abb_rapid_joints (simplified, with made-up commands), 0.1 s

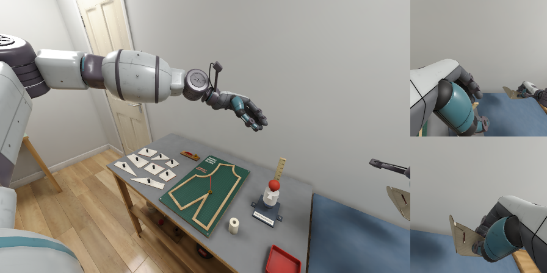R joints 119 51 -99 106 39 -89 84, 816 -328 259, 13 -28 -95, 84 -47 26, 0, tips 22 50 153, 30 65 155, 6 67 154. L joints -16 117 42 113 143 -26 34, 679 164 451, -16 -82 -54, -99 11 13, 40, tips 21 -28 153, 29 -88 155, 6 -88 155. Torso joints 464. Base. Camera 199 52 651, 72 50 -48, 57 -82 0
T_ROB_R: MoveAbsJ [119.5,51.3,-99.0,105.7,38.8,-89.3,84.3], v10, fine, tool0;
T_ROB_R: g_MoveTo 0.0;
T_ROB_R: Set_thumb [21.7,50.1,152.7];
T_ROB_R: Set_index [29.9,65.5,154.6];
T_ROB_R: Set_middle [5.9,67.4,153.8];
T_ROB_L: MoveAbsJ [-16.0,117.3,42.1,113.4,142.6,-26.3,34.2], v10, fine, tool0;
T_ROB_L: g_MoveTo 39.7;
T_ROB_L: Set_thumb [21.5,-27.8,152.9];
T_ROB_L: Set_index [29.4,-87.7,154.9];
T_ROB_L: Set_middle [6.2,-87.9,154.6];
Set_torso [464.1];
Set_base [0.0,0.0,0.0];

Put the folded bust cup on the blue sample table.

T_ROB_R: MoveAbsJ [116.0,50.6,-101.4,103.2,32.3,-90.2,90.9], v300, fine, tool0;
T_ROB_R: g_MoveTo 0.1;
T_ROB_R: Set_thumb [25.6,71.8,143.8];
T_ROB_R: Set_index [29.0,49.5,147.7];
T_ROB_R: Set_middle [6.2,61.8,151.0];
T_ROB_L: MoveAbsJ [-15.6,117.2,42.1,113.4,142.6,-26.5,34.3], v20, fine, tool0;
T_ROB_L: g_MoveTo 40.1;
T_ROB_L: Set_thumb [21.6,-27.2,153.0];
T_ROB_L: Set_index [29.2,-87.2,154.5];
T_ROB_L: Set_middle [6.3,-87.9,154.2];
Set_torso [462.4];
Set_base [0.0,0.2,0.0];
